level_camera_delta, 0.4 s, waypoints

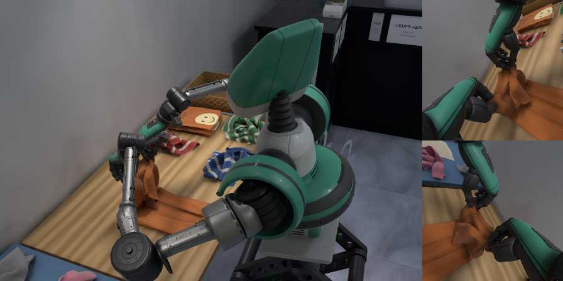R -219 811 1156, 0 100 0, -98 0 -19, 0, tips 17 50 120, 21 62 126, 4 56 125, -13 52 122, -28 54 109. L -268 811 1040, 0 100 -1, 50 -1 -87, 0, tips 16 -47 121, 16 -60 126, 3 -54 124, -13 -51 122, -28 -53 110. Base. Camera 978, -1 55 84, 100 3 0

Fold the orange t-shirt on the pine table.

R500502500t502522487i499477491m501492496r500500500l500500500 L500501501t503476486i503522491m501508496r500500500l500500500 B500500500
